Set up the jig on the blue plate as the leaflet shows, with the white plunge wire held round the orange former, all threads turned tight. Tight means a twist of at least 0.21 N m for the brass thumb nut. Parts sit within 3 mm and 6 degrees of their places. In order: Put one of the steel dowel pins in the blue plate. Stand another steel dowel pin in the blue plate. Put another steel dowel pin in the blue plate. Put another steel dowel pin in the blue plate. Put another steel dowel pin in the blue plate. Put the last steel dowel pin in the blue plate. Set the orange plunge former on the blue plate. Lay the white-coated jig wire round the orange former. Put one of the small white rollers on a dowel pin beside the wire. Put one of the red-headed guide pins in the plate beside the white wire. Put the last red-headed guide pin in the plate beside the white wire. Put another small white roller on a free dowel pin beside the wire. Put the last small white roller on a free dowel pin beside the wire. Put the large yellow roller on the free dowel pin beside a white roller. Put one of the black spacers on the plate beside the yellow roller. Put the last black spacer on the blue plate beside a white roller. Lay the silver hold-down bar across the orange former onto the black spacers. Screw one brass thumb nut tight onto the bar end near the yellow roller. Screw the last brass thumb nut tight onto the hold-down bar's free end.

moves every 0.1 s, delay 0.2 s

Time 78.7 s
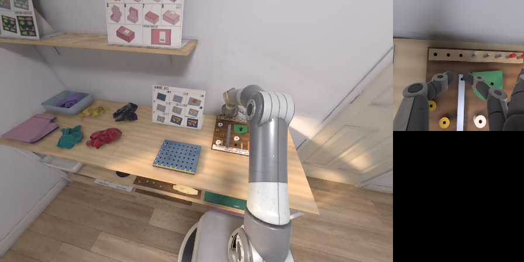C546 R568661447521588542594493468017t500479676i530623659m500519678r470623659e552562329

R519520516501509499500
R509518508501504499500
R503509503
hold
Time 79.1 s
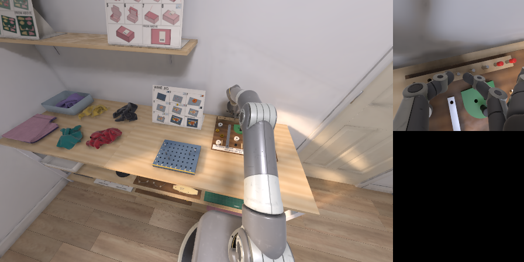C546 R580668456529588537586492450017t500479676i530623659m500519678r470623659e553575338

hold
hold
hold
R500503499500501500500
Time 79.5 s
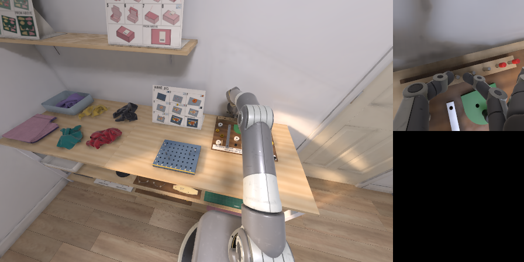C546 R580669457530588537586492450017t500479676i530623659m500519678r470623659e552576338

R500507499
R500511500
R501511500
R500507499
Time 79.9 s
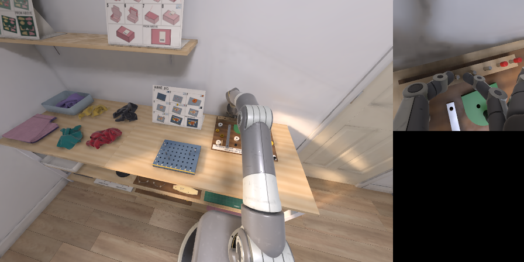C546 R580671457530588537586492449017t500479676i530623659m500519678r470623659e552577339

R500504499t500504500i500502498m500495500r500502498
hold
Rt500504500m500494500
Rt500504500m500494499
